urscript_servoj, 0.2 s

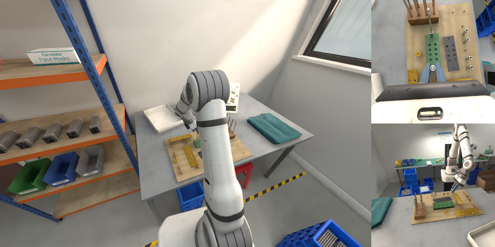R joints -3 30 106 -41 49 -66, 589 -83 984, 7 -50 -87, -99 -13 0, 13. Torso joints 518. Base. Camera 6 132 1559, 75 -17 -64, -22 -98 0
servoj([-0.0529, 0.5173, 1.8558, -0.7174, 0.8625, -1.1485])
rq_move(225)
set_torso([0.518])
set_base([0.000, 0.000, 0.0000])

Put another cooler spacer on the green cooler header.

servoj([-0.0528, 0.5729, 1.8739, -0.7628, 0.8064, -1.0819])
rq_move(239)
set_base([0.000, 0.000, 0.0001])
